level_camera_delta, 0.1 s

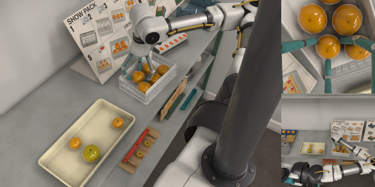R -4 745 734, -5 100 7, -13 6 -99, 59, tips 0 -36 199, 31 18 199, -31 18 199. Base. Camera 1628, 1 76 65, 100 -1 0

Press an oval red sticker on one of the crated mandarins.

R500500500500500500501t500499501i500500500m500500500 B500500500
